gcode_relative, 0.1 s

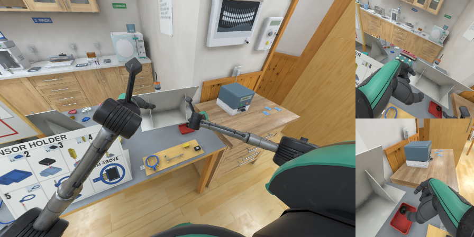R 565 -315 142, 67 9 -74, 13 -99 0, 35, tips 15 12 124, 15 81 126, 7 43 74, -10 41 65, -21 39 59. L 467 -43 370, 55 -62 -57, -75 -66 0, 34, tips 15 -13 124, 15 -80 126, 6 -43 74, -10 -40 66, -22 -39 59. Base. Head -20 40. Camera 86 -29 611, 71 -26 -65, -34 -94 0

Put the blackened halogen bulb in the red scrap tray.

T1 G91 G1 X-3.4 Y-0.3 Z4.2 A0.0 B0.0 C0.0 S34.4
T2 G91 G1 X0.0 Y0.0 Z0.0 A0.0 B0.0 C0.0 S33.3
